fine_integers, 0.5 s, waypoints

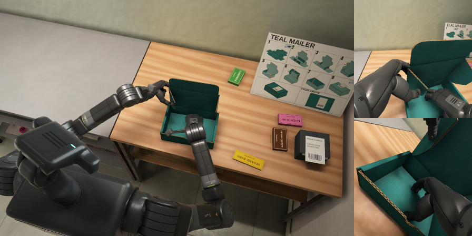R 472 -192 797, 1 -1 -100, 95 30 1, 63, tips 15 8 124, 23 86 125, 6 86 125, -10 40 66, -21 39 60. L 532 -99 941, 5 -67 -74, -100 -7 0, 40, tips 14 -19 124, 24 -73 126, 6 -74 125, -10 -40 66, -22 -39 60. Base. Camera -88 -335 1969, 45 16 -88, 28 -96 -4
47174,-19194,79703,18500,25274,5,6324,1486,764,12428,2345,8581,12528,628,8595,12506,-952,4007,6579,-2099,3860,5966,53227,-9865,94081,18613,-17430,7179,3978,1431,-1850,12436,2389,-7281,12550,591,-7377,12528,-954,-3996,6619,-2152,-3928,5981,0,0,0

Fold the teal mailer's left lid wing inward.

47018,-19241,78355,18501,25278,47,4809,1595,1766,12430,2356,8487,12530,621,8888,12649,-955,4007,6579,-2054,3868,5900,53935,-10172,94042,18616,-17402,7186,3049,1550,-1827,12444,2393,-6493,12516,588,-6372,12533,-952,-3990,6615,-2124,-3930,5943,2,-6,-4
